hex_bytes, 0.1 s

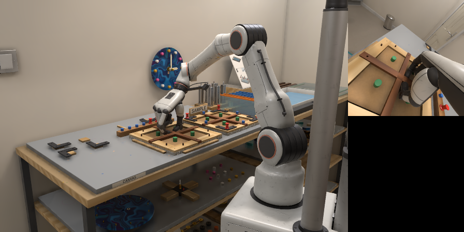R -17 442 1325, 0 100 -3, -73 -2 -68, 7, tips 25 46 154, 26 85 157, 9 64 89, -15 61 79, -31 59 73. Base. Camera 1312, 0 26 96, 100 1 0

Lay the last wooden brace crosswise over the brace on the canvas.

7F480A7C880080481CEE27FE7EF803800800800800800800800800800800800800800800800
